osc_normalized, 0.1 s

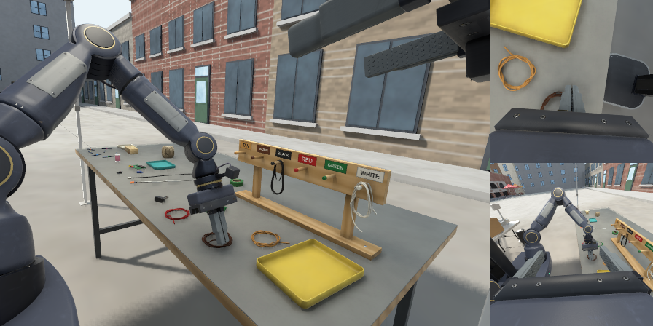R 389 -163 1199, -11 97 -24, 99 11 -1, 110. L 473 178 836, 8 -41 -91, -98 -19 0, 2. Camera 186 -308 1152, 56 80 -22, 82 -57 5

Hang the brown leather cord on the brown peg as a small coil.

[0.000, 0.000, 0.000, 0.000, 0.000, 0.000, -1.00, 0.010, 0.016, 0.088, 0.000, 0.000, 0.000, 0.93]
